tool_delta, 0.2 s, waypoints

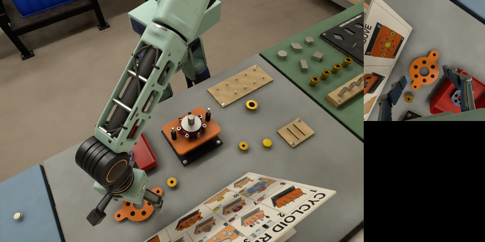R -150 639 149, -1 100 -1, -97 0 23, 108. Base. Camera 682, -3 85 53, 100 4 0

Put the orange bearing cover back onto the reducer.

R500500510
